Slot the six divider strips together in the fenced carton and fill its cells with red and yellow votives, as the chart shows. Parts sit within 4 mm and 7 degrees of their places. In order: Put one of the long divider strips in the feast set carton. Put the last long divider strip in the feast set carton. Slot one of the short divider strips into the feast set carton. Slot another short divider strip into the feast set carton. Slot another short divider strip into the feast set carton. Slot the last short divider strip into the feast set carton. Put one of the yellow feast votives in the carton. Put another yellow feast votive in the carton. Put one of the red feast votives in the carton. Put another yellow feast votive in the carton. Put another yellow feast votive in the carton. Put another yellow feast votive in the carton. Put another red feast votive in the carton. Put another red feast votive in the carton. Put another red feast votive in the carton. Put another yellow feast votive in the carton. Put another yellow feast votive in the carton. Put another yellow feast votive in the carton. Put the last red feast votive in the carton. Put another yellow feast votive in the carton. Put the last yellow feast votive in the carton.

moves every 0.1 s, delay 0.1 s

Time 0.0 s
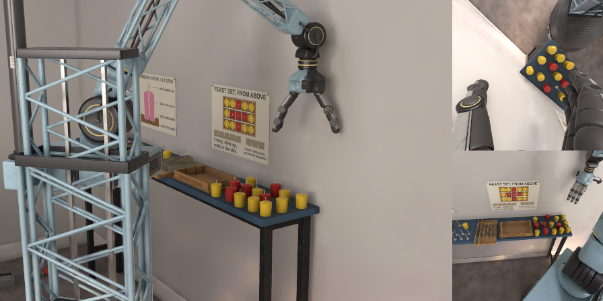C513 R563588707500600500403500526152t500408676i530590678m500590678r470590678e469463668

hold
Ri500503499r500503499
Ri500513494r500513494
Ri500520490r500520490
Ri500528483r500528483
Ri500522485r500522485
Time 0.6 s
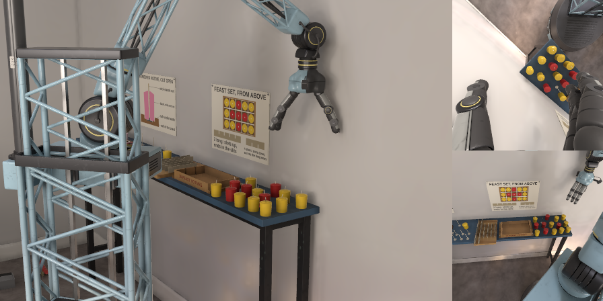C513 R563588707500600500403500526152t500408676i530606671m500590678r470606671e469463668

Ri500512491r500512491
Ri500506495r500506495
Ri500503497r500503497
hold
R496500503500503500500t500504500m500497500
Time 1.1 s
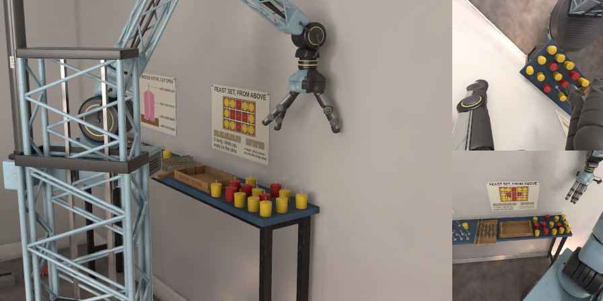C513 R563588707500600500403500526152t500407676i530623659m500590678r470623659e469463668

R490500507500508500500t500507500m500493500
R481501514500514500500t500510500m500490500
R473502521500521500500t500510499m500490499
R468502525500525500500t500510499m500490499
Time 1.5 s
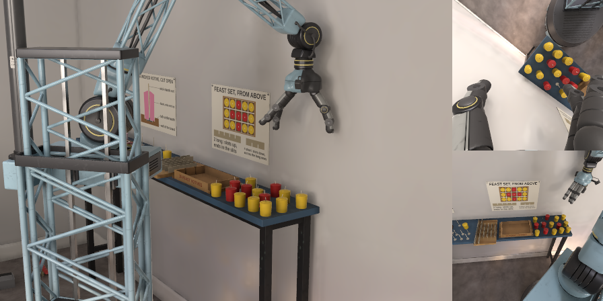C513 R559588711500600500407500537145t500414676i530621660m500583679r470621660e466461671

R466501526500527500500t500508500m500490500
R466501526500527500500t500507500m500490500
R466502526501527500500t500506500m500489500
R465502526501527501500t500507500m500489500
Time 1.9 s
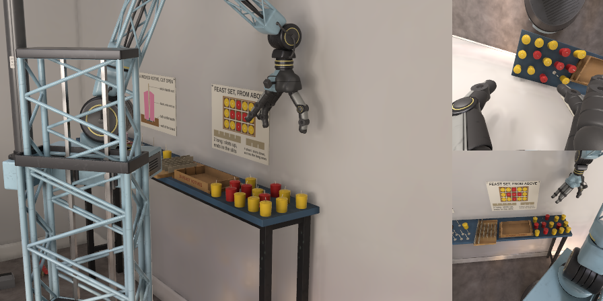C513 R545589722500600500429500570122t500425676i530621660m500570678r470621660e457457677

R465502526500527501500t500507500m500489500
R466502527500527501500t500508500m500489500
R466502527501527500500t500508500m500488500
R466502526501527500500t500509499m500488500
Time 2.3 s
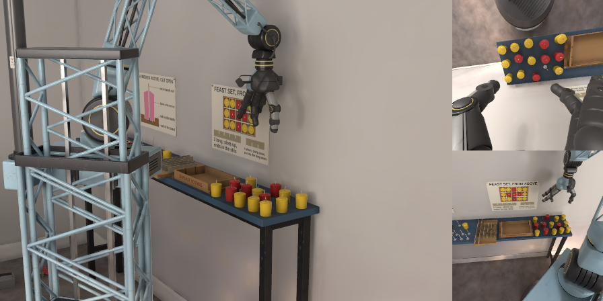C513 R530590734500600500464500593101t500432676i530621660m500557678r470621660e448455682

R467501526501527501500t500509499m500488500
R468502528501527501500t500509500m500488500
R469502528500527501500t500509500m500488500
R469502529500527501500t500510500m500488500
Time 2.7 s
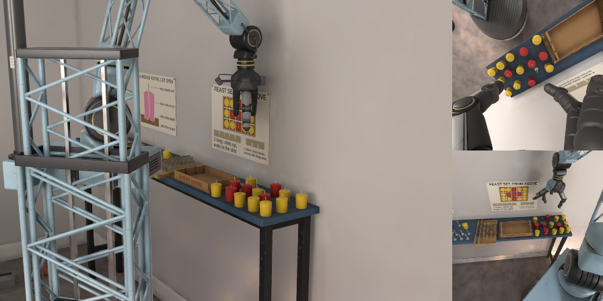C513 R515591745501600500504500600077t500442676i530621660m500542678r470621660e442453685

R470502530501527500500t500510500m500488500
R471502530501527500500t500511500m500489500
R471501530501527501500t500511500m500489500
R473502531501527501500t500512500m500489500
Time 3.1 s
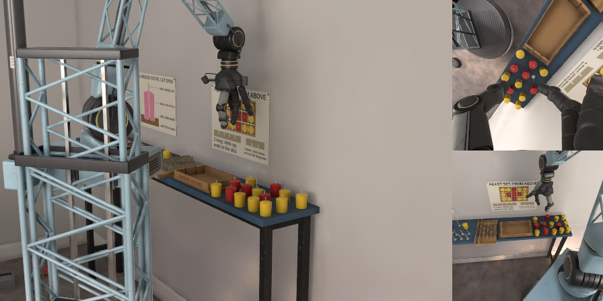C513 R502592758501600500544500590052t500453676i530621660m500528678r470621660e438453689

R474502531501527501500t500512500m500494500
R474502532501527501500t500512500m500495500
R475502533500527500500t500512500m500496500
R476502534500527500500t500512500
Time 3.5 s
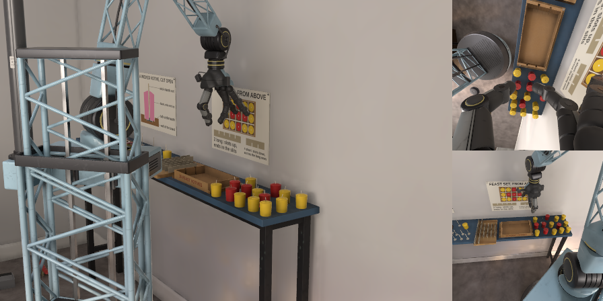C513 R490593772500600500577500564030t500466676i530621660m500519678r470621660e438454694

R476502534501527500500t500512500
R477501534501527500500t500502500m500496499e506505516
R478502534501527501500t500507497i500501499m500486494r500501499
R479502535501527501500t500502500i500504497m500500501r500504497
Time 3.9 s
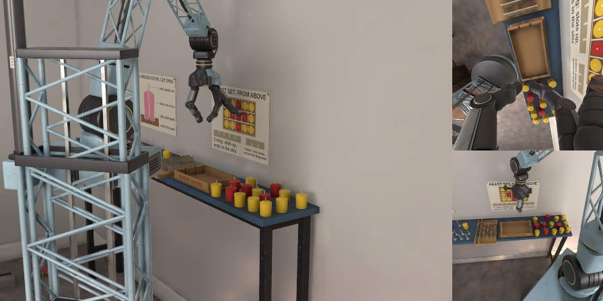C513 R480593787501600499596499528014t500478676i530621660m500515678r470621660e440456701

R479502536501527500500t500504500m500504501
R479502537501527500500m500507503
R479502536501527500500t500502499i500501499m500497498r500501499
R480502536501527500500t500507497i500495505m500486494r500495505
